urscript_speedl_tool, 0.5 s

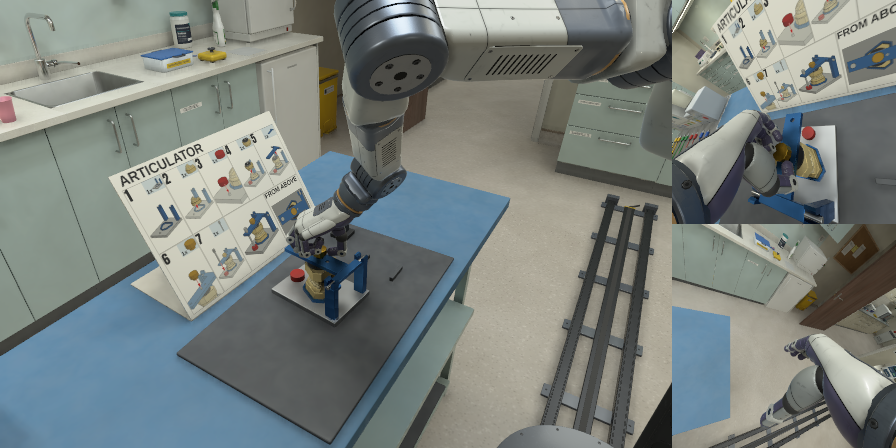R 387 92 1134, 0 100 0, -38 0 92, 96, tips 15 -12 123, 21 106 124, 4 106 125, -13 107 122, -28 104 102. L -36 528 708, -1 100 1, 100 1 -8, 20, tips 17 -22 107, 17 -71 108, 6 -44 74, -10 -40 66, -21 -39 60. Base. Camera 630, 0 54 84, 100 0 0

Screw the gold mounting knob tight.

speedl(in_tool([0.000, 0.000, 0.000, 0.00, 0.00, 0.00]), a=5) # right
rq_move(0) # right
set_thumb([0.000, 0.000, 0.000]) # right
set_index([0.000, 0.000, 0.000]) # right
set_middle([0.000, 0.000, 0.000]) # right
set_ring([0.000, 0.000, 0.000]) # right
set_little([0.000, 0.000, 0.000]) # right
speedl(in_tool([-0.002, 0.006, 0.000, 0.00, 0.00, -2.05]), a=5) # left
rq_move(202) # left
set_thumb([0.000, 0.000, 0.000]) # left
set_index([0.000, 0.000, 0.000]) # left
set_middle([0.000, 0.000, 0.000]) # left
set_ring([0.000, 0.000, 0.000]) # left
set_little([0.000, 0.000, 0.000]) # left
set_base([0.000, 0.000, 0.000])
